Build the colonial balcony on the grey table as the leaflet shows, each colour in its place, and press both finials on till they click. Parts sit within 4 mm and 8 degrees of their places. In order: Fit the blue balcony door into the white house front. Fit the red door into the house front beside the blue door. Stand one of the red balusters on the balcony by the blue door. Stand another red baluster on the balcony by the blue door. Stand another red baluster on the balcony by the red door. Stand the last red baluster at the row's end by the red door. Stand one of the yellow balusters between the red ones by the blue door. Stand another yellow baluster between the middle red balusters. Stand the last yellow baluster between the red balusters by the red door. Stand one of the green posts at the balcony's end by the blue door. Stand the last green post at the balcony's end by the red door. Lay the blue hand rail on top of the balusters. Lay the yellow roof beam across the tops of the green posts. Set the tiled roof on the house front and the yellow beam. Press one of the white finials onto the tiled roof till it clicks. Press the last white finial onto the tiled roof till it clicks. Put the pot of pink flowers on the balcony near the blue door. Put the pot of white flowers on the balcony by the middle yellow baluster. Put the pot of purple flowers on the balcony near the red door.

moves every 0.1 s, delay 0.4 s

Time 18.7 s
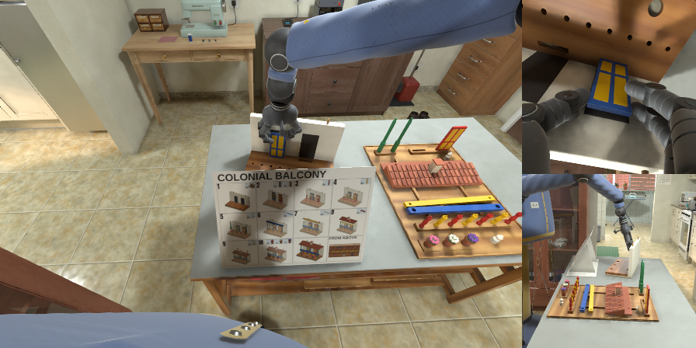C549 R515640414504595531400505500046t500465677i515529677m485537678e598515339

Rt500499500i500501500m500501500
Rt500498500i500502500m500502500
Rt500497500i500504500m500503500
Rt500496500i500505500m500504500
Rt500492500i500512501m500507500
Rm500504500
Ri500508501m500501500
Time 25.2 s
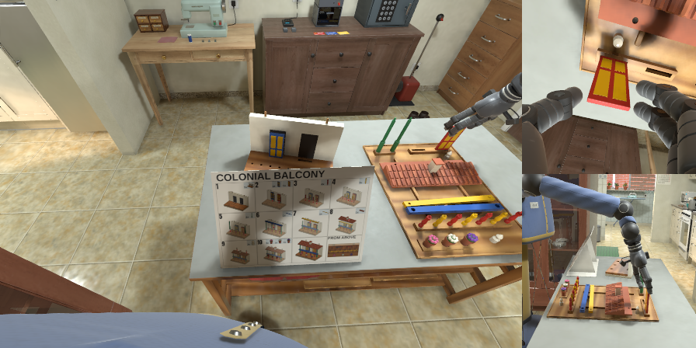C549 R691643428499594533403506477066t500455677i515543678m485544679e664532295

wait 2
Rt500509500i500491500m500491500
Rt500512500i500488500m500488500
Rt500504500i500498500m500498500
Rt500504499i500497499m500496499
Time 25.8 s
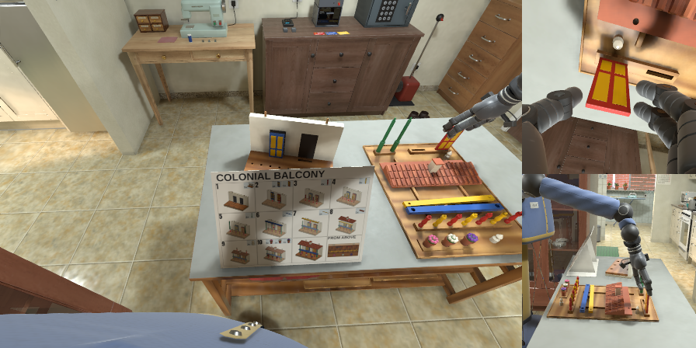C549 R691643428499594533403506477066t500455677i515543678m485544679e664532295

Rt500506498i500496498m500494498
Rt500508498i500494499m500492498
R498497499
R498496499t500507499i500497500m500492499
R499490499t500507499i500497500m500491499
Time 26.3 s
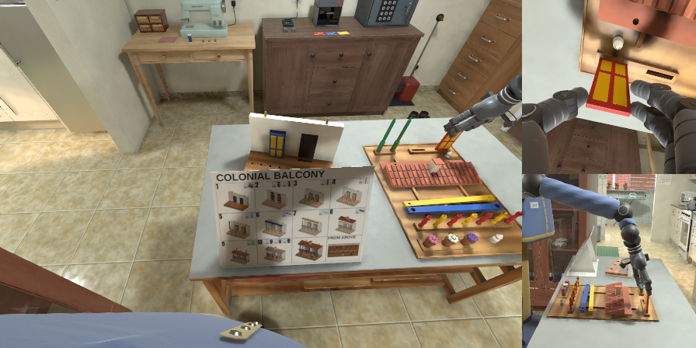C549 R691643428499594533403506477051t500463677i515535678m485537678e664532295

R499481499
R493471499t500507499m500489498
R484466498
R472468495500501500500e499482496
